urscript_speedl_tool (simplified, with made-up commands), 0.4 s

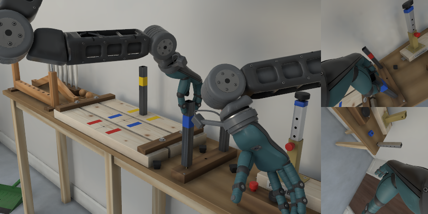R 184 368 552, -10 64 -77, 88 41 22, 96, tips 15 -12 123, 21 106 124, 4 106 125, -13 107 122. L 85 346 994, 0 100 -1, -73 0 -68, 20, tips 15 -29 124, 24 -65 125, 6 -65 125, -10 -41 57. Base. Camera 565, 0 33 94, 100 -1 0

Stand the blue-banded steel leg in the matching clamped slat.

right: speedl(in_tool([0.000, 0.000, 0.000, 0.00, 0.00, 0.00]), a=5)
right: rq_move(0)
right: set_thumb([0.000, 0.000, 0.000])
right: set_index([0.000, 0.000, 0.000])
right: set_middle([0.000, 0.000, 0.000])
right: set_ring([0.000, 0.000, 0.000])
left: speedl(in_tool([-0.081, -0.002, -0.129, 0.00, 0.01, -0.20]), a=5)
left: rq_move(240)
left: set_thumb([0.000, 0.000, 0.000])
left: set_index([0.000, 0.000, 0.000])
left: set_middle([0.000, 0.000, 0.000])
left: set_ring([0.000, -0.002, -0.003])
set_base([0.000, 0.000, 0.000])
